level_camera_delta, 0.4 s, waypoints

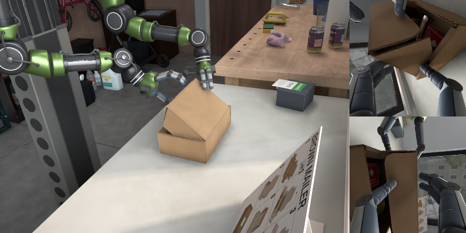R -15 448 989, 96 16 -22, 15 -99 -3, 48, tips 0 -33 145, 12 32 147, -12 32 146. L 85 483 1019, 3 39 -92, 9 92 39, 56, tips 0 35 145, 12 -38 147, -12 -38 147. Base. Camera 607, -4 49 87, 100 8 0

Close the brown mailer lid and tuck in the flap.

R515512497509499540504t500496501i500500500m500500500 L493513499500500502536t500537496i500502500m500500500 B500500500
